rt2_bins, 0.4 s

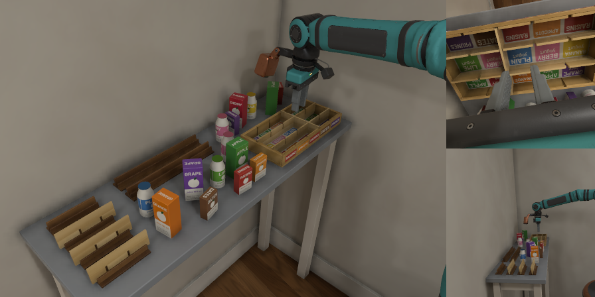R 689 -1 115, 1 0 -100, -38 93 0, 30. Camera -95 701 685, 71 -40 -58, -49 -87 0

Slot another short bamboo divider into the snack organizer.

0 117 204 136 128 129 172 186
